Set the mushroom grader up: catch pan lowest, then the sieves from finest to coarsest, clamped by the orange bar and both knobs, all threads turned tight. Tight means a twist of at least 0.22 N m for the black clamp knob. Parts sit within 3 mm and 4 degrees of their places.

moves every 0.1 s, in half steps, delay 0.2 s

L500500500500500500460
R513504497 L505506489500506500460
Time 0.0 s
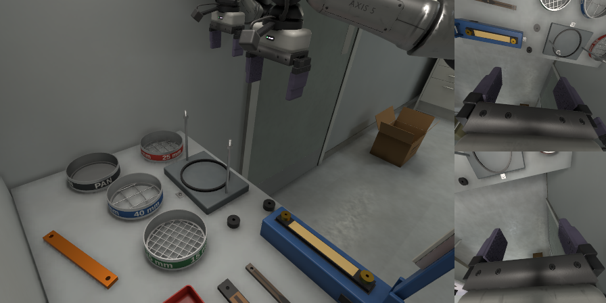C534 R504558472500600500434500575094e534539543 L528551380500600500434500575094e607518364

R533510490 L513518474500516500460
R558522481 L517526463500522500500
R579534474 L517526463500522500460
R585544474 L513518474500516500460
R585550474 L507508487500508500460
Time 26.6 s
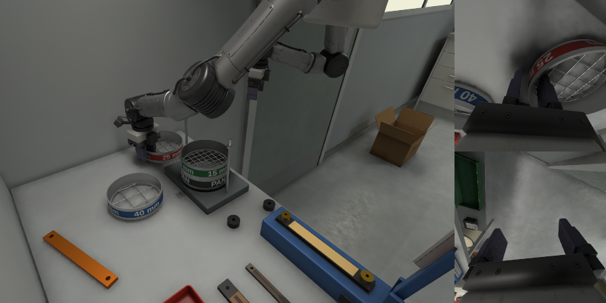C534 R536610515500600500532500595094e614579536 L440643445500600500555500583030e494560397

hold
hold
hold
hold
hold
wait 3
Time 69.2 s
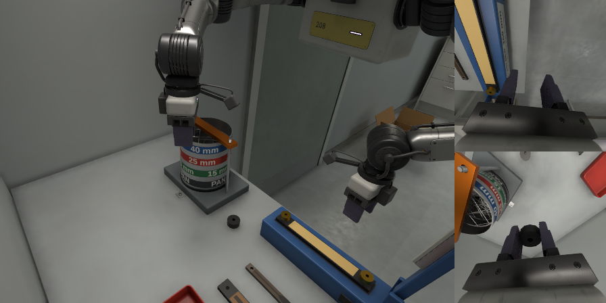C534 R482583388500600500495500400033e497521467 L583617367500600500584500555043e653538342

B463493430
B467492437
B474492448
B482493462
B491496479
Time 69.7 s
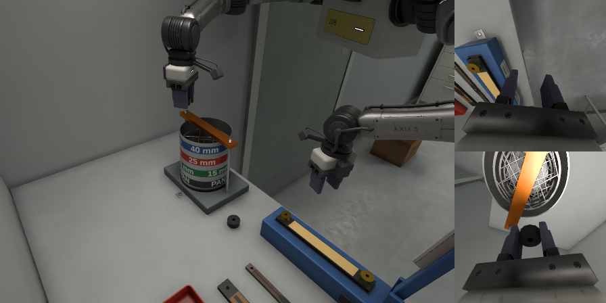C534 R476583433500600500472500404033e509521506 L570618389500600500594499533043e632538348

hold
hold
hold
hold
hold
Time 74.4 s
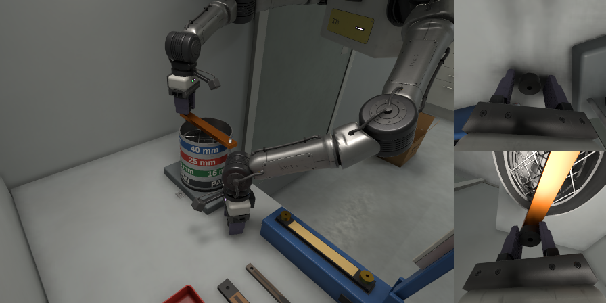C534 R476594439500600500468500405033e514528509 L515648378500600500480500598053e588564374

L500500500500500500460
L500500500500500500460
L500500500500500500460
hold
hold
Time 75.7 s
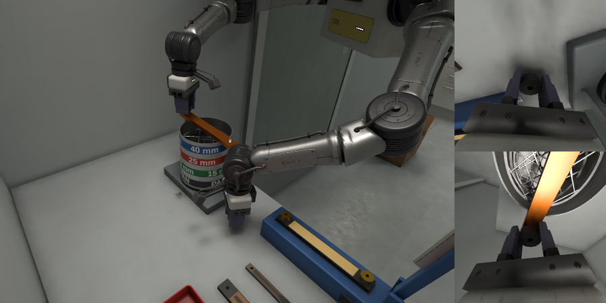C534 R476594439500600500468500405033e514528509 L515635378500600500478500598033e590560369

L497368512502488499500e511446466
L496368517502482499500
L494370525500476500500
L492378539500466500500
L489390551500454498500
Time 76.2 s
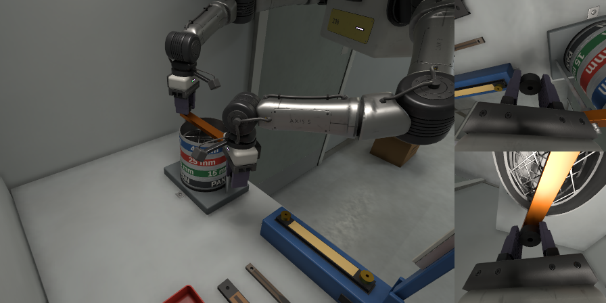C534 R476594439500600500468500405033e514528509 L514605382499600500466500594033e592547361

L487420563500440498500
L485450570500434500500e465494518
L486482565502440500500e468504521
L490502549502452500500
L495522530500470500500
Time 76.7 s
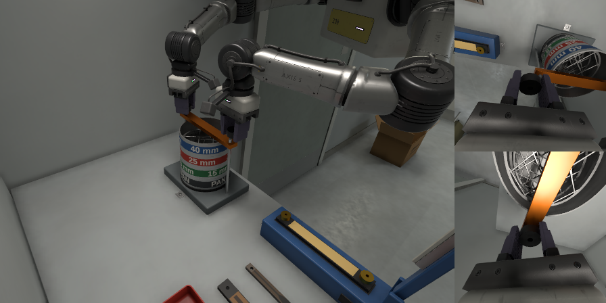C534 R476594439500600500468500405033e514528509 L511586397499600500425500567033e585543363

L496530516500486500500
L499524504
hold
L500500500500500500500
hold
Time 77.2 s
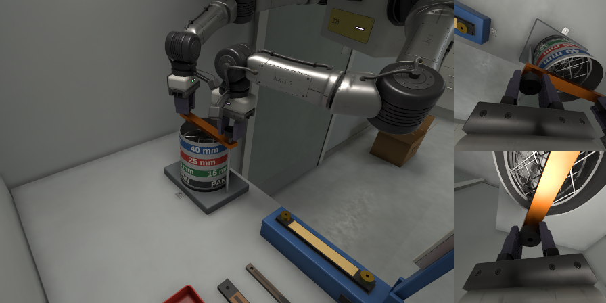C534 R476594439500600500468500405033e514528509 L510591401500600500417500555033e583546366

hold
L500500500
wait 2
L500502500
L500504500
L500508500
L500508500
L500510500
L500510500
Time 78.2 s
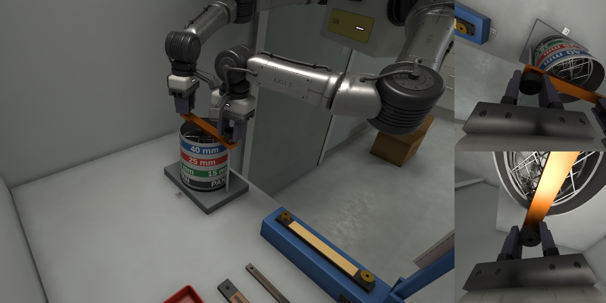C534 R476594439500600500468500405033e514528509 L510592401500600500417500555033e584547366

L500510500
L500508500
hold
hold
R500502500500530500500 L500504500500530500500
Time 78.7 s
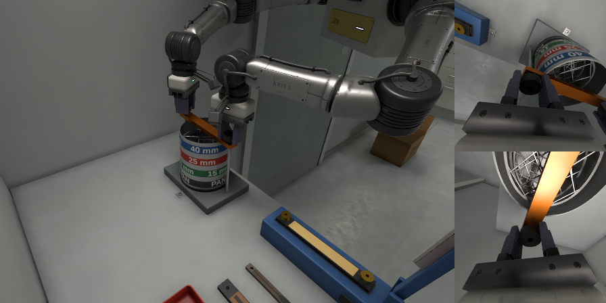C534 R476594439500600500468500405033e514528509 L510594401500600500417500555033e584548366

R500502500500562500500 L500504500500562500500
R500502500500592500500e500494498 L500504500500592500500
R500502500500608500500 L500504500500608500500
R500502500500618500500 L500504500500616500500
R500502500500620500500 L500504500500618500500e495480495
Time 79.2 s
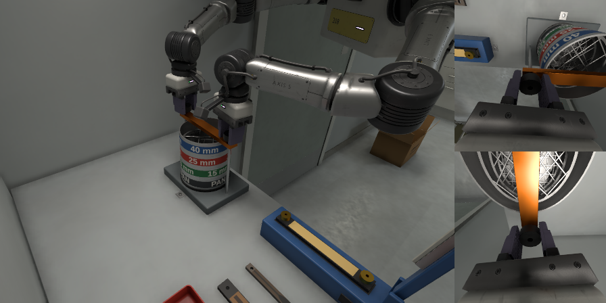C534 R476594439500600500422500438033e514527509 L510594401500600500460500592033e583545366

R500502500500618500500 L500504500500618500500
R500502500500618500500e500496500 L500504500500618500500
R500502500500618500500 L498504500500618500500
R500502500500618500500e500494498 L498504500500618500500
R500502500500618500500 L498504500500620500500
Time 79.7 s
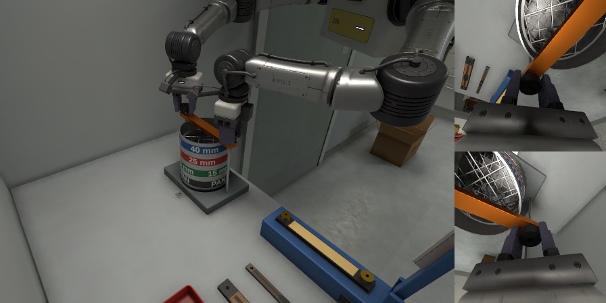C534 R476594439500600500407500537033e513527509 L510594401500600500559500581033e582541365

R500502500500618500500 L498504500500620500500
R500502500500618500500e500498498 L498504500500618500500
R500502500500618500500 L498504500500618500500
R500502500500618500500e501494496 L498504500500618500500e497484497
R500502500500618500500 L498504500500618500500
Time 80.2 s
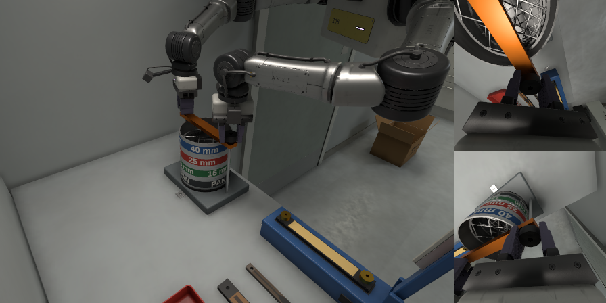C534 R476594439500600500486500599033e513526509 L510594401501600500599499489033e581539364

R500502500500618500500 L498504500500618500500
R500502500500618500500e501498496 L498504500500618500500
R500502500500618500500 L498504500500618500500
R500502500500616500500 L500504502500616500500
R500502500500602500500e501496496 L500504502500604500500e498488500
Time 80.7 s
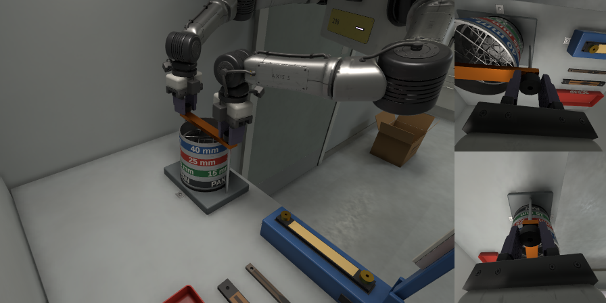C534 R476594439500600500579500561033e514525508 L510594401500600500541500409033e581536363

R500502500500582500511 L500504502500582500511
R500502500500548500500 L500504502500548500500
L500504502500520500500
hold
R500500500500500500500
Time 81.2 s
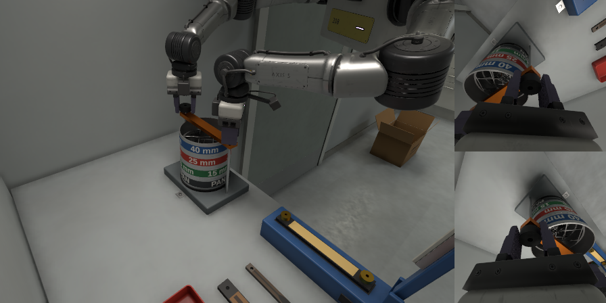C534 R476595439500600500600500506044e514525507 L510595401500600500483500401038e580534363

hold
R500500500500494500500 L500500498500496500500
R500500502500470500500 L500498498500470500500
R500500502500440500500 L500498500500440500500
R500498500500412500500 L500498500500412500500
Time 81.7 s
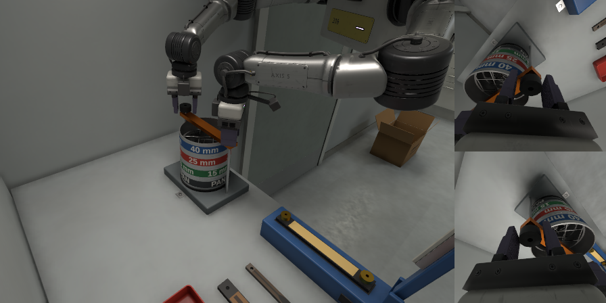C534 R476595439500600500599500514044e514525508 L510595401500600500490500400044e580534363

R500498498500394500500e500498500 L500500500500394500500e500506502
R500498500500386500500 L500500500500386500500
R498498500500384500500 L500498500500384500500
R500500502500384500500 L500498500500384500500
R500498500500384500500e500500502 L500500500500384500500
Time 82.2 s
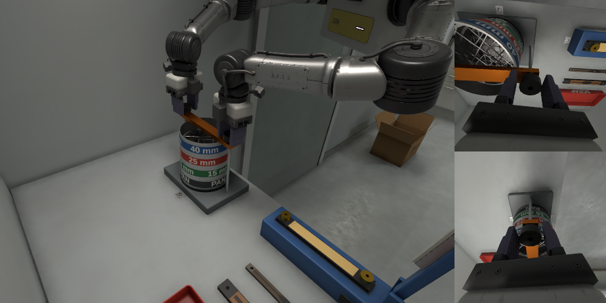C534 R476594439500600500549500587044e514526508 L510594401500600500573500431044e581536364

R500498500500384500500 L500500500500384500500e502506500
R500498498500384500500 L500500500500384500500
R500502500500384500500 L500500500500386500500
R500500500500382500500e500502498 L500502500500384500500
R500500500500384500500 L500500500500384500500
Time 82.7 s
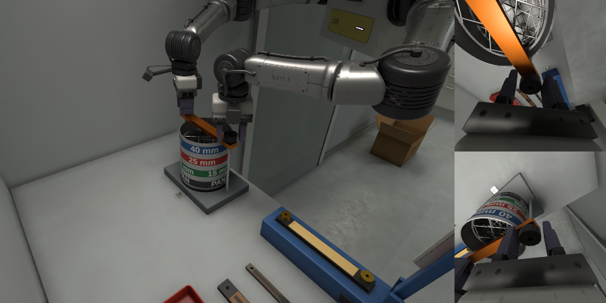C534 R476594439500600500450500587044e513527509 L510594401500600500596500527044e582539364

R500500500500384500500 L500500500500384500500
R500502500500384500500e500502498 L500500500500384500500e501510502
R500500500500384500500 L500500500500384500500
R500498498500384500500 L498500500500384500500
R500500500500384500500 L500500500500386500500
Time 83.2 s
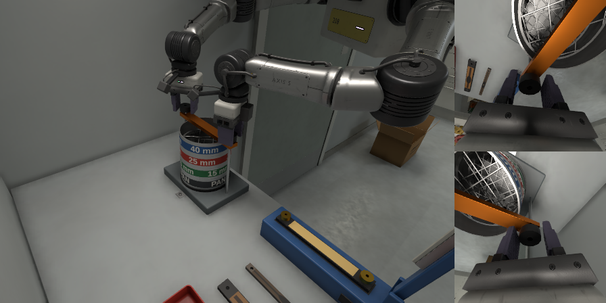C534 R476594439500600500400500501044e514527509 L509594401500600500526500597044e582542365

R500502502500384500500e500502500 L500502500500386500500
R500502500500384500500 L500500500500384500500e503512503
R500498498500382502500 L500500500500384500500
R500500500500384500500 L500500500500384500500
R500502502500384500500e500500500 L500502500500384500500
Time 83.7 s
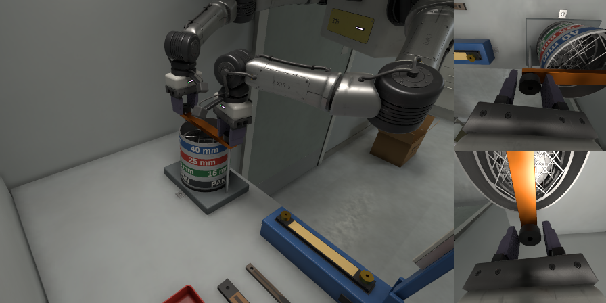C534 R476594439500600500448500414044e514528509 L509594401500600500430500572044e583546366

R500500500500384500500 L500500500500384500500
R500498498500384500500 L500498500500384500500e503512503
R500500500500386500500 L500500500500388500500
R500500500500400500500 L500500500500402502500
R500500500500420500460e501496502 L500500500500420500460
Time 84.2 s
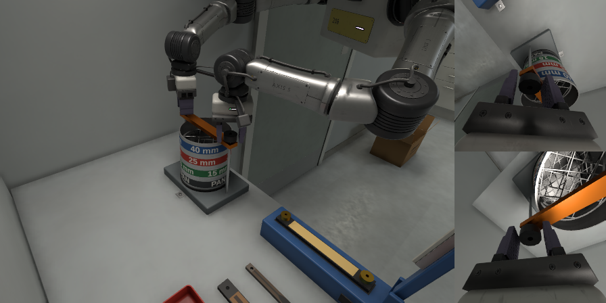C534 R476594439500600500547500412044e514528509 L509594401500600500403500477044e584551367

R500500500500452500460 L500500500500452500460
R500500500500482500460 L500500500500482500460
R500500500500498500460
L500500500500500500462
hold
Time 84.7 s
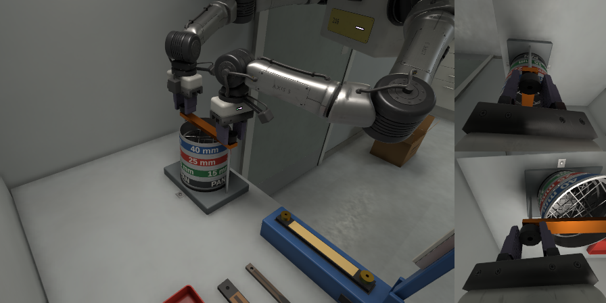C534 R476594439500600501576500436033e514528509 L510594401500600500418500443034e584553368

hold
hold
R500500500500530500500 L500500500500530500500
R500500500500564500500 L500500500500564500500
R500500500500592500500 L500500500500592500500
R500500500500606500500e498494500 L500500500500606500500e496478491
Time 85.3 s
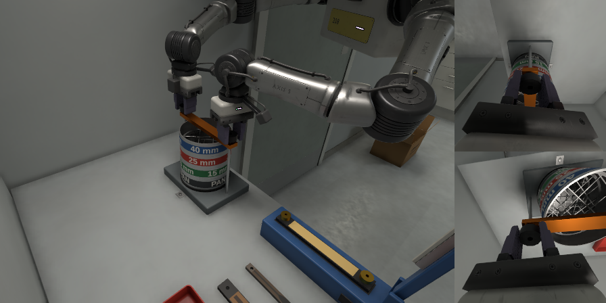C534 R476594439500600500561500421033e514528509 L510594401500600500408500461033e584552368

R500500500500614500500 L500500500500614500500
R500500500500616500500 L500500500500616500500
R500500500500618500500 L500500500500618500500
R500500500500618500500e500494500 L500500500500616500500
R500500500500618500500 L500500500500616500500
